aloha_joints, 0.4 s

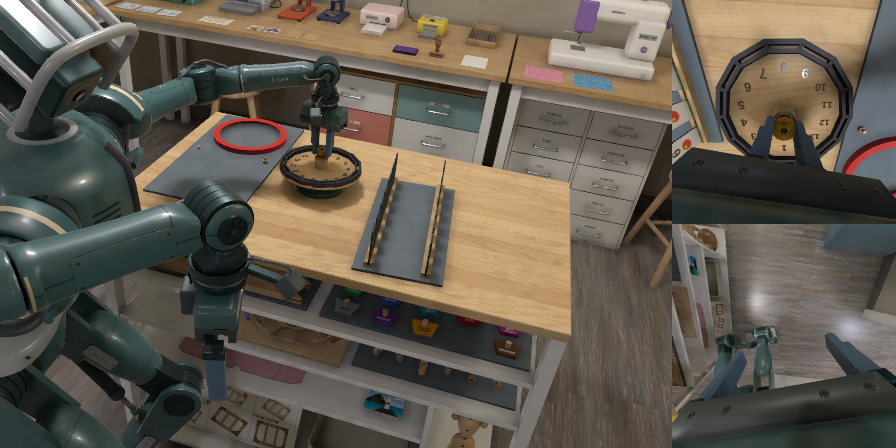R joints -7 119 25 116 -56 91 -145, 343 -337 254, 0 0 -100, 0 -100 0, 110. L joints 81 66 -70 67 -98 98 -120, 489 525 107, 0 0 -100, -87 49 -1, 27. Torso joints 313. Base. Camera 424 -905 835, 7 83 -55, 100 -3 7
[1.409, 1.156, -1.229, 1.175, -1.703, 1.719, -2.087, 0.24, -0.120, 2.085, 0.441, 2.027, -0.985, 1.589, -2.533, 1.00, 0.313, 0.000, 0.000, 0.000]

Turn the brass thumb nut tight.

[1.407, 1.163, -1.228, 1.182, -1.698, 1.710, -2.606, 0.00, -0.119, 2.085, 0.440, 2.027, -0.985, 1.589, -2.533, 1.00, 0.313, 0.000, 0.000, 0.000]
